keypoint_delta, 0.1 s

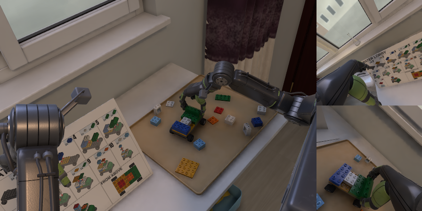R 65 764 797, -1 100 -3, -81 1 58, 60, tips 15 8 125, 23 83 125, 6 83 125, -11 43 56, -22 42 51. L -277 469 339, 0 100 0, 84 0 -54, 96, tips 15 12 123, 21 -106 124, 4 -106 125, -13 -107 122, -28 -104 102. Base. Camera 835, -6 67 74, 100 9 0

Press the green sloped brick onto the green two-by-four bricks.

R500500500506500494495501503t500495500i500505500m500505500r500499500l501500500 L500500500 B500500500
